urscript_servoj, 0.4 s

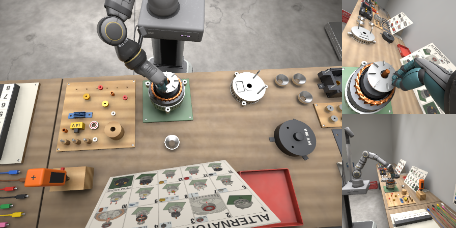R joints -12 23 -27 102 -119 -61 81, 499 39 154, -5 12 -99, 58 81 7, 0, tips 13 33 104, 20 44 105, 6 43 105. Torso joints 571. Base. Camera 784 94 674, -35 -2 -94, -9 100 1
servoj([-0.2088, 0.4097, -0.4748, 1.7853, -2.0759, -1.0678, 1.4163])
rq_move(255)
set_thumb([0.013, 0.033, 0.104])
set_index([0.020, 0.044, 0.105])
set_middle([0.006, 0.043, 0.105])
set_torso([0.571])
set_base([0.000, 0.000, 0.0000])

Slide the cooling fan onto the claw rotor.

servoj([-0.1963, 0.4446, -0.4617, 1.8034, -2.0379, -1.0434, 1.3630])
set_thumb([0.015, 0.043, 0.100])
set_index([0.018, 0.038, 0.103])
set_middle([0.005, 0.039, 0.103])
set_base([0.000, 0.000, 0.0001])
